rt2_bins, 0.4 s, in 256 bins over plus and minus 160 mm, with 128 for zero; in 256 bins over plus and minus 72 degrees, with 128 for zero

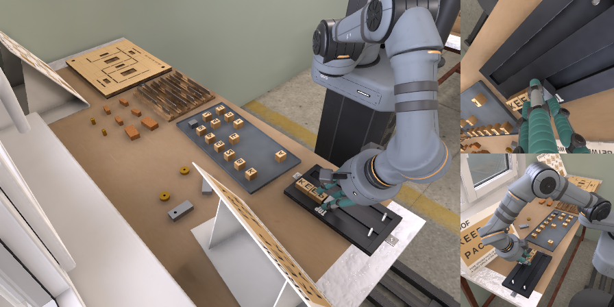R 444 214 843, -11 -48 -87, -7 88 -47, 31. Base. Camera 948 442 1474, -48 -55 -69, -74 68 -3

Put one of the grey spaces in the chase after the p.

0 127 126 125 128 115 128 204 128 128 128
